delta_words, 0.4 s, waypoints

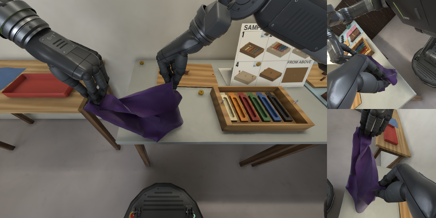R 22 234 265, 2 99 -12, -92 6 38, 0, tips 15 38 126, 22 50 125, 4 47 126, -13 47 122, -28 49 109. L -167 218 198, 1 100 0, -98 1 19, 0, tips 15 -38 126, 21 -53 126, 4 -49 127, -13 -47 122, -27 -49 110. Base. Head 0 43. Camera 469, 0 80 60, 100 0 0

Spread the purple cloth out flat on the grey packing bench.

R right 61 up 63 near 60 tipnear 4 cw 12 tipright 1t501517494i499491497m500497498r500501500l500500500 L right 29 up 50 near 24 ccw 6t501483494i499509497m500505497r500500500l500500500 B500500500 E499500
